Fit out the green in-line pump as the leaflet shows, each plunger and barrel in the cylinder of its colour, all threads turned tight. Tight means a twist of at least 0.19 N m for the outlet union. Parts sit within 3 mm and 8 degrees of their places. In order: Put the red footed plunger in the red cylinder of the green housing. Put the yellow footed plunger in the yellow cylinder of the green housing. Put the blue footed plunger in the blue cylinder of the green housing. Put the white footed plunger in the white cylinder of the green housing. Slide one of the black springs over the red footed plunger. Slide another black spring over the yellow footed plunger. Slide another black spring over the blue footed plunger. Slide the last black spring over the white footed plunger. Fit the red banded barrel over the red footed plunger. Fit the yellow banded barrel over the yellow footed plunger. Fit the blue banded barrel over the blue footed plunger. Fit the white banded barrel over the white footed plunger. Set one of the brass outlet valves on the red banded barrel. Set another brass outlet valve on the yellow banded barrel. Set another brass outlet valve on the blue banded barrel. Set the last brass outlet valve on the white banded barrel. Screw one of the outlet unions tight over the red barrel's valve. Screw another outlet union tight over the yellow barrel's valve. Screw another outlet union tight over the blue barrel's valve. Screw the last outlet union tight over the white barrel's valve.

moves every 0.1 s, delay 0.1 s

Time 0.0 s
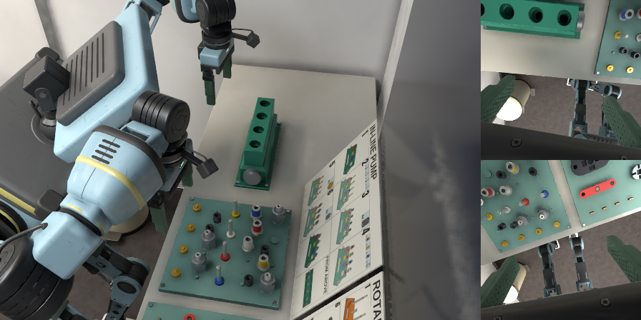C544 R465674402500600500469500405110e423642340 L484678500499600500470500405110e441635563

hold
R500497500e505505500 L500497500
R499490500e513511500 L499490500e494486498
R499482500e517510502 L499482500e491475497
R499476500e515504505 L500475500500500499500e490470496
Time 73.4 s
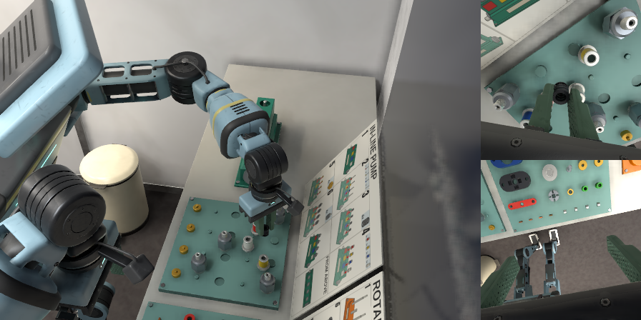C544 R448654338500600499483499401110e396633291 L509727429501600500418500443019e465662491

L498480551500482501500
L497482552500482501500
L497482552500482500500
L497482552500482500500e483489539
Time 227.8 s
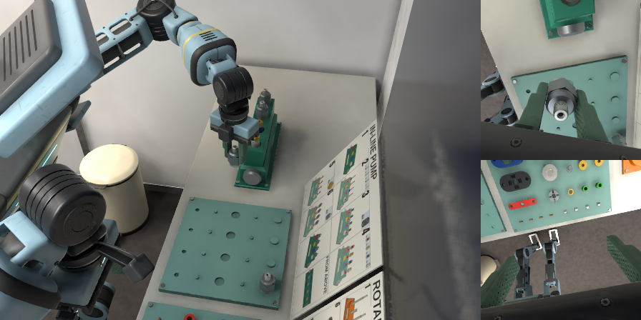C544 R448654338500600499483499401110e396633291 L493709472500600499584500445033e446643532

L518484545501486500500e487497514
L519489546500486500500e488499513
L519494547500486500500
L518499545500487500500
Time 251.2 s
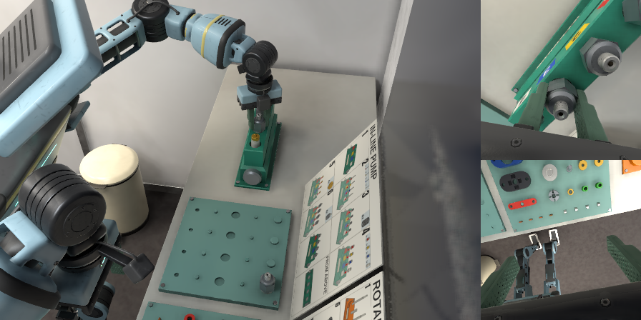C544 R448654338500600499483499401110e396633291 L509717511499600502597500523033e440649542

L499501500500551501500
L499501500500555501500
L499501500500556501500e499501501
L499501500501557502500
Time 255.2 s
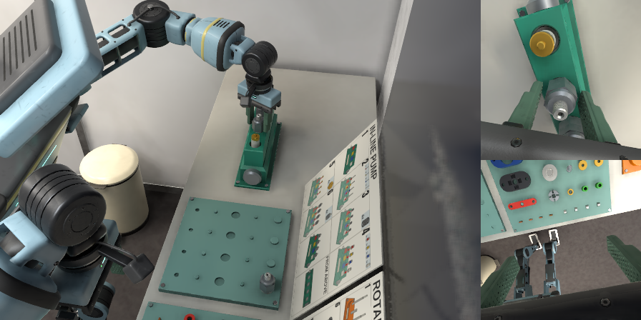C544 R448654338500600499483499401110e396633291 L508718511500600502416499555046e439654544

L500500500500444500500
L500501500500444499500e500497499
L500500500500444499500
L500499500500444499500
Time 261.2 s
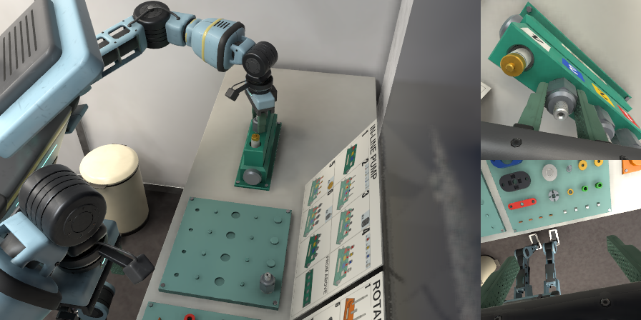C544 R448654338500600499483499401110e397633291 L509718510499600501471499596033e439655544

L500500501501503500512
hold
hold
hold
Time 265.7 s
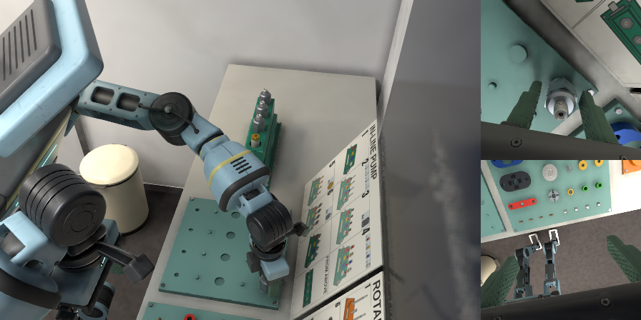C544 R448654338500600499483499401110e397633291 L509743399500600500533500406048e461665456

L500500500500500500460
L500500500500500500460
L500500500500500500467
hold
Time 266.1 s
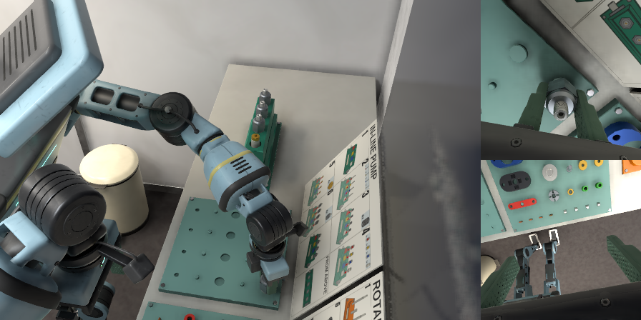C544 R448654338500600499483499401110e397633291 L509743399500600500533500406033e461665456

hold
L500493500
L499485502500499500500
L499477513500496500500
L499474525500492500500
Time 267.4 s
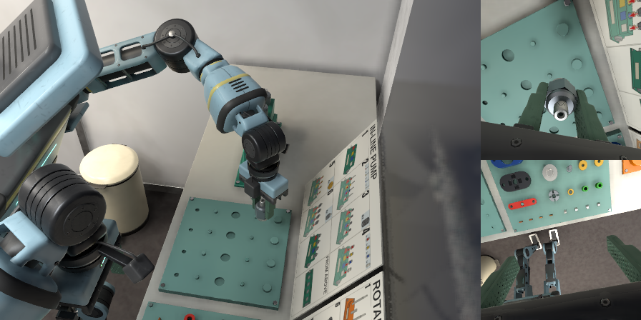C544 R448654338500600499483499401110e396633291 L508721438500600500569499428033e462642494

L497482549500484500500e487493542
L498481549500485500500e486499543
L498481549500485501500e484498539
L498481549500485500500e482501539
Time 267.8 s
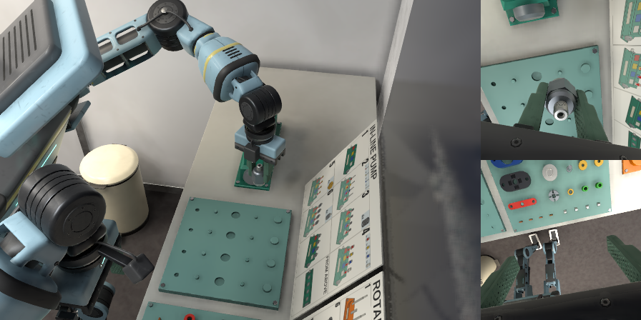C544 R448654338500600499483499401110e397633291 L507713460500600500584500446033e456639513

L498481549500484500500e482503536
L498482549500484500500
L498487547500485501500e482507530
L498493545500487501500e484511527
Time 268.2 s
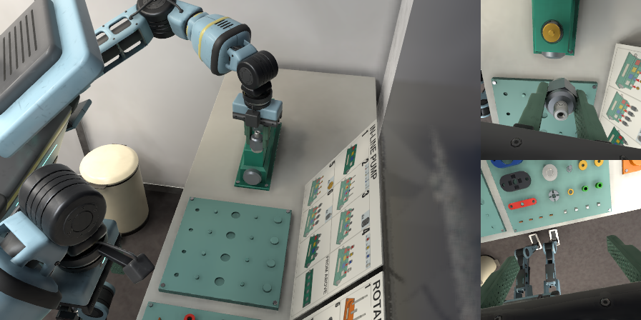C544 R448654338500600499483499401110e397633291 L506705481500600499595499467033e448639529

L499498537500489500500e487510521
L499499526500492500500
L499500513501496500500
hold
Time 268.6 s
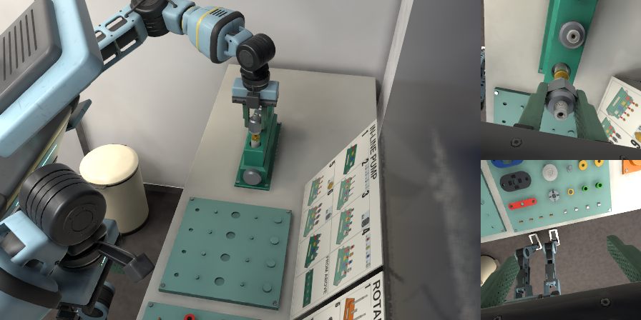C544 R448654338500600499483499401110e397633291 L506704495500600500598500482033e441643538

hold
hold
L500507500
L501515500501500500500
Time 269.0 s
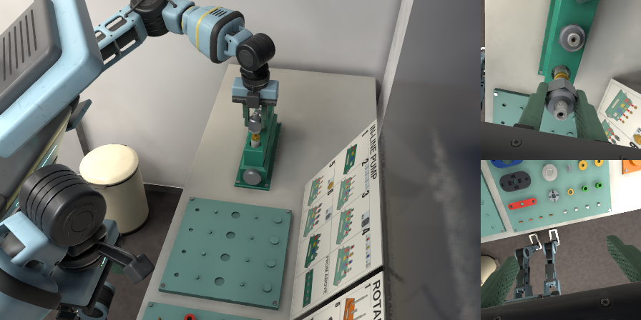C544 R448654338500600499483499401110e397633291 L506704495500600500598500482033e441643538

L500515501
L500512500
L500513500
L500516500501500500500
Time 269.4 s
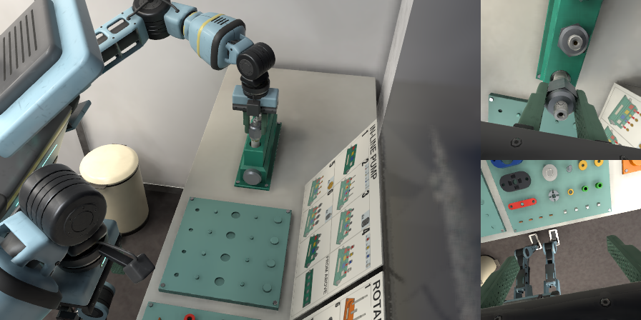C544 R448654338500600499483499401110e397633291 L506711495500600501598500482033e442645538

L500516500
L500513500
L500507500
L500502500
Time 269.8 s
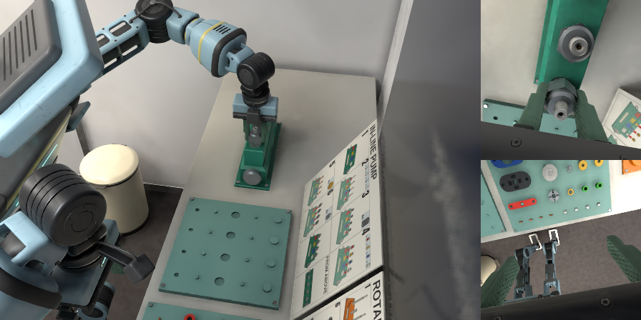C544 R448654338500600499483499401110e397633291 L506717495500600502598500482033e443648538

hold
hold
L500502500500511500500e500497499
L500502500500525500500
L500502500500539500500
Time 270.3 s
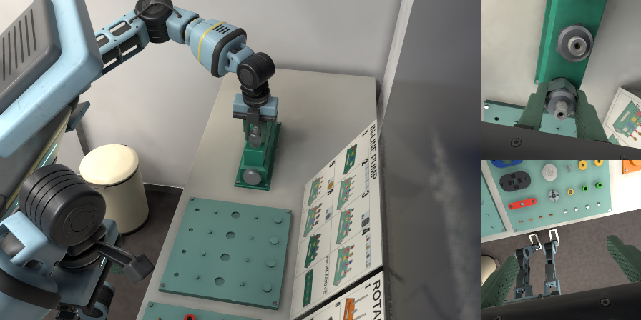C544 R448654338500600499483499401110e397633291 L506717495500600502597500476033e443647538

L500502500500549501500
L500502500501554501500e501503500
L500502500501555501500
L499502500501555501500e501500499
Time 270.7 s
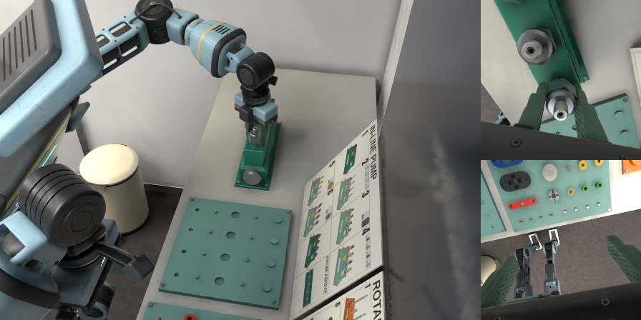C544 R448654338500600499483499401110e397633291 L506717495501600501561501421033e443649539

L499502500502555501500
L499502501502555501500
L499502501502555501500
L499502501502555501500e501501499
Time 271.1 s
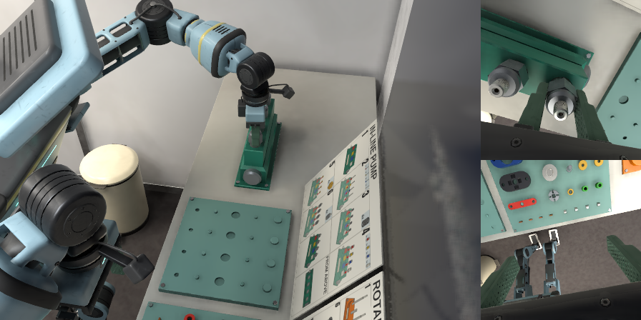C544 R448654338500600499483499401110e397633291 L506717495501600500485500401033e443650539

L499502501502555501500
L499502501503554500500
L500502502503554500500e501501499
L500502502503555500500
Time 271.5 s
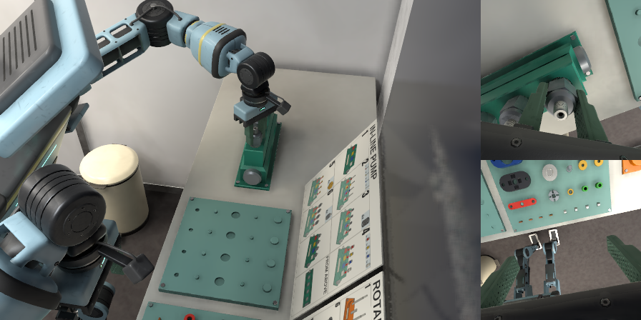C544 R448654338500600499483499401110e397633291 L506717495500600500418500443033e443651540

L500502502503555500500
L500501502502555500500e500501500
L500501502502555500500
L500501502502555500500e501500499
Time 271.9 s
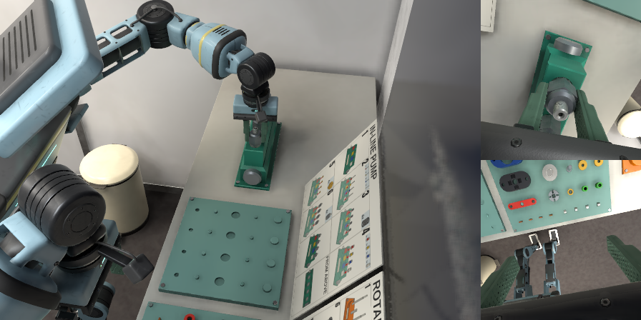C544 R448654338500600499483499401110e397633291 L506717495499600500402499521033e443652539

L501501502502554500500
L501501502502554499500e500500500
L501501502502554499500
L501501502502555500500
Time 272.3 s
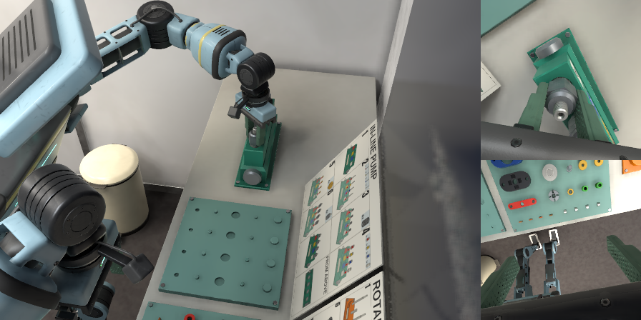C544 R448654338500600499483499401110e397633291 L506717495499600501448499585033e443653540

L501501501502553500500e501502499
L501501501502543500500
L501501501502531500500
L501501501501517500500
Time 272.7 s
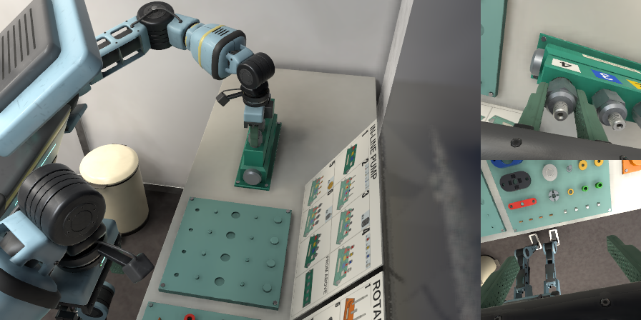C544 R448654338500600499483499401110e396633291 L505717495500600501519499598033e443654540

L501501501501506499500
hold
hold
L501501501502500499513
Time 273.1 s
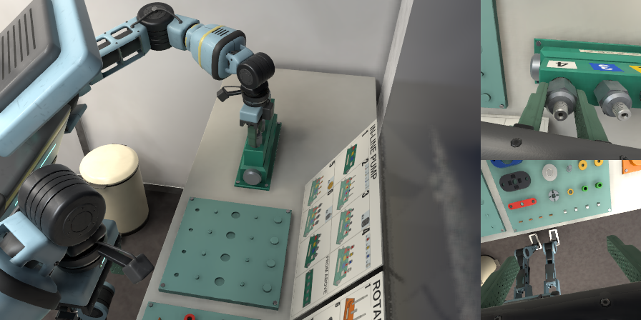C544 R448654338500600499483499401110e396633291 L505717495500600501534500594033e443654540

hold
L501501500
L501500499500499500500
L500500500500496500500
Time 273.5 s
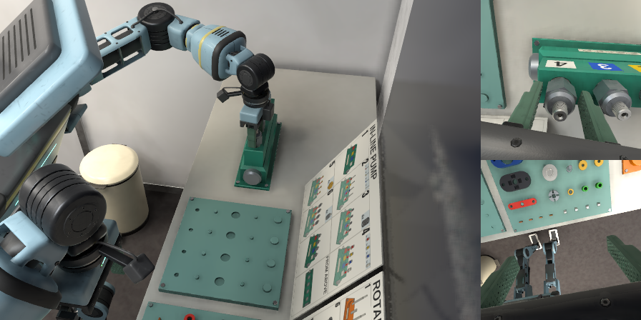C544 R448654338500600499483499401110e396633291 L506717495500600502535498594046e443654540

L500500500500482500500e500496500
L500500500500465499500
L500499500500453499500
Re500500501 L499500500499447500500e500497500
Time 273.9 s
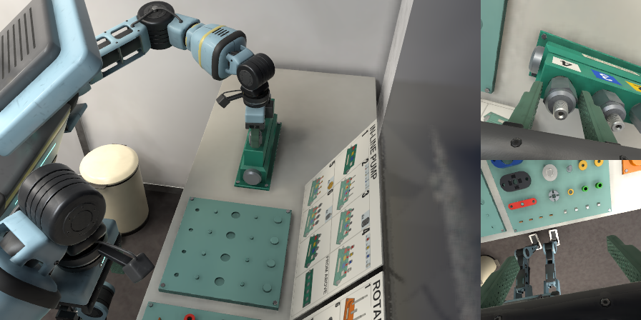C544 R448654338500600499483499401110e396633291 L506717495500600502499498600046e443653540

L499500500499445500500
L500499500500444499500
L500499500500444499500e500497499
L500500500500444499500
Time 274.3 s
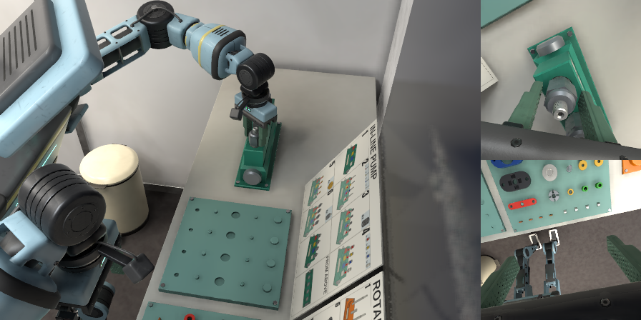C544 R448654338500600499483499401110e396633291 L506717495500600502426499568046e443653540

L500500500499444499500
L500500499499444500500e500497499
L500500500499444500500
L500499500500444499500e500496499
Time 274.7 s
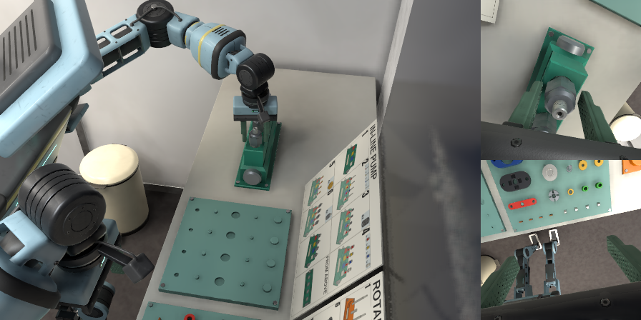C544 R448654338500600499483499401110e396633291 L506717495500600502400500491046e443652540

L499501500500444500500
L500500500499444500500e500497499
L500500500499444499500
L500500500500444499500
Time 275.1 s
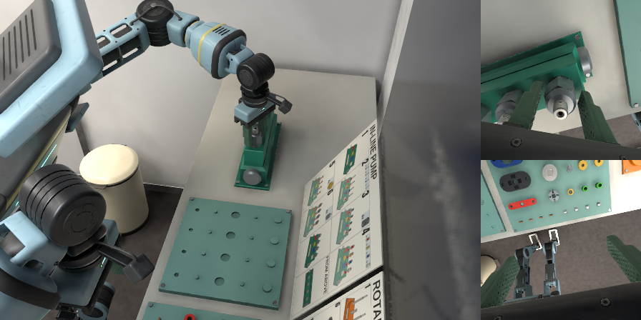C544 R448654338500600499483499401110e396633291 L506717495500600502440501420046e443651539

L500500500500444500500e501497498
L500500500500444500500
L500500500499444499500e501495498
L500500500499444499500
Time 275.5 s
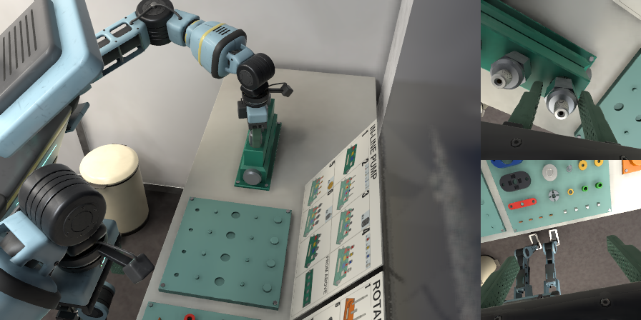C544 R448654338500600499483499401110e396633291 L506717495500600502519502402046e443650539

L500499500500444499500
L500500500500444499500e500497499
L500501500499444499500
L500500500499445499500e500496499
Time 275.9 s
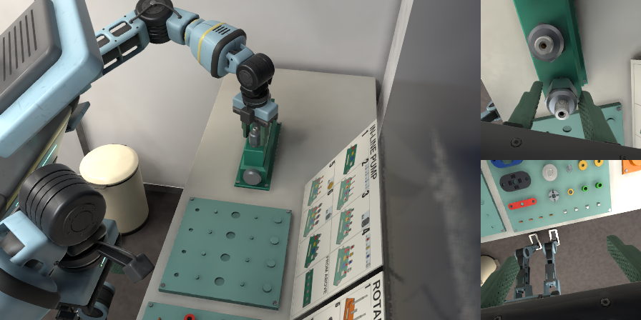C544 R448654338500600499483499401110e396633291 L506717495500600502586501448046e443648538

L500500500499449500500
L500499500500457500500
L500501500500474500500
hold
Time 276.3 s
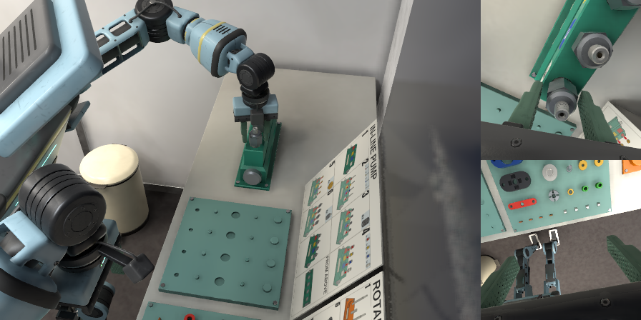C544 R448654338500600499483499401110e396633291 L505717495500600502599500514046e443647538

L500500500
hold
L500500500500500500460
L500500500500500500460
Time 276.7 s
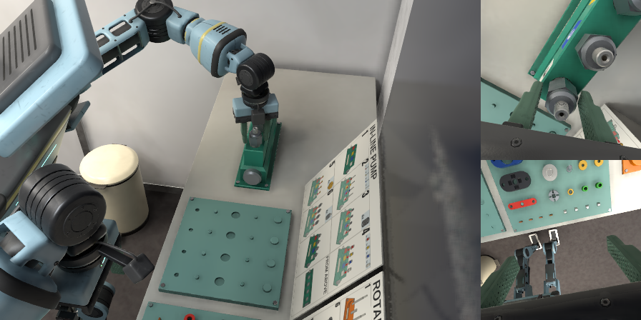C544 R448654338500600499483499401110e396633291 L506717495500600502598500517044e443647538

L500500500500500500463
hold
L499500500500510500500e500497499
L499500500500527500500
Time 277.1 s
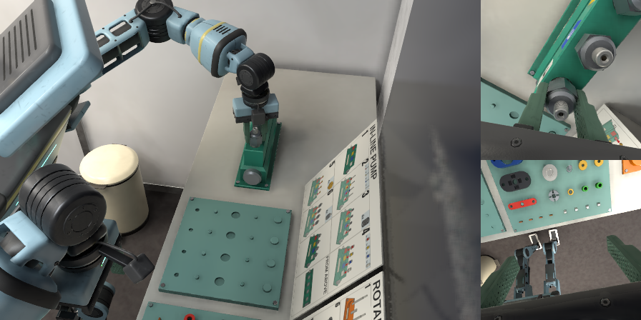C544 R448654338500600499483499401110e396633291 L506717495500600502599500516033e443647538

L499500500501542500500
L499500500501551501500e500503501
L499500500501556501500
L499500500501557501500e501503500
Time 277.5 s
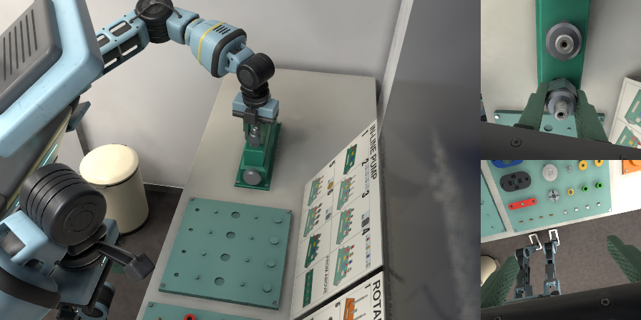C544 R448654338500600499483499401110e396633291 L506717495500600502589500454033e443648538

L499500500501557501500
L499500500501556501500e500501500
L499500500502556501500
L499500500502557501500
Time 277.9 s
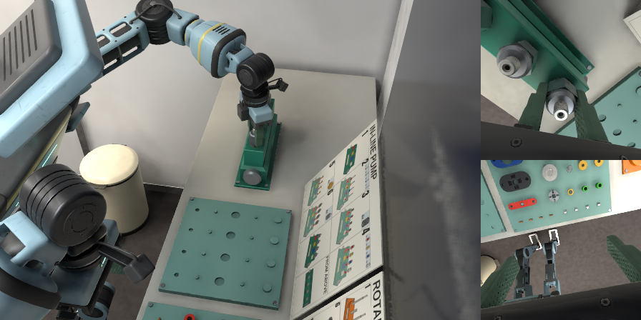C544 R448654338500600499483499401110e396633291 L506717495501600501526501403033e443649539

L499500501502557501500e500501500
L499500501502556501500
L499500501502556501500
L499500501503556501500e502501498
